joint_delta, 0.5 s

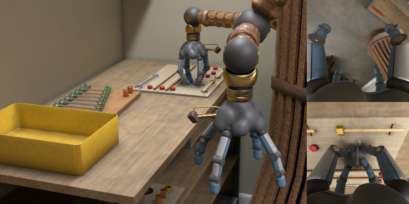R joints 14 -30 57 108 25 -91 -63, 25 -614 30, 0 0 -100, 100 -7 0, 33, tips 0 -26 179, 26 0 179, 0 26 179, -26 0 179. L joints -69 37 113 113 -33 -96 64, 477 328 105, 0 0 -100, 44 -90 0, 195, tips 0 110 179, 110 0 179, 0 -110 179, -110 0 179. Torso joints 590. Base. Camera 1157 1236 653, -43 -85 -32, -89 46 -2

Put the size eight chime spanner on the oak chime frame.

R499501500497499502499485t500508500i492500500m500492500r508500500 B500500500
